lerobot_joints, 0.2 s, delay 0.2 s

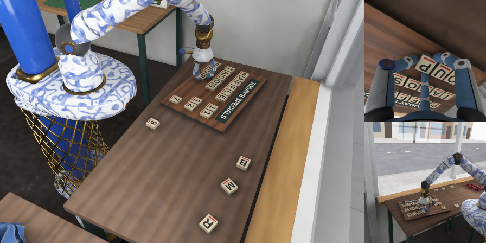R joints -27 54 35 94 -40 45 0, 376 393 31, 0 0 -100, 18 98 0, 41, tips 0 -26 145, 26 13 146, -28 14 146. Torso joints 576. Base. Camera 768 -627 777, -31 65 -69, 90 44 0
{"j1.pos": -27.0, "j2.pos": 54.0, "j3.pos": 34.7, "j4.pos": 93.6, "j5.pos": -39.9, "j6.pos": 45.4, "j7.pos": -0.4, "grip.pos": 29, "thumb_x.pos": 0.0, "thumb_y.pos": -25.8, "thumb_z.pos": 144.7, "index_x.pos": 26.2, "index_y.pos": 12.6, "index_z.pos": 146.1, "middle_x.pos": -27.6, "middle_y.pos": 14.1, "middle_z.pos": 146.0, "t1.pos": 575.7, "forward.pos": 0.0, "left.pos": 0.0, "turn_left.pos": 0.0}

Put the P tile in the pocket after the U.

{"j1.pos": -26.9, "j2.pos": 53.6, "j3.pos": 35.0, "j4.pos": 93.6, "j5.pos": -39.6, "j6.pos": 46.0, "j7.pos": -0.5, "grip.pos": 18, "thumb_x.pos": 0.0, "thumb_y.pos": -25.0, "thumb_z.pos": 144.7, "index_x.pos": 17.8, "index_y.pos": 10.1, "index_z.pos": 144.4, "middle_x.pos": -19.0, "middle_y.pos": 10.7, "middle_z.pos": 144.3, "t1.pos": 575.6, "forward.pos": -0.1, "left.pos": 0.0, "turn_left.pos": 0.0}
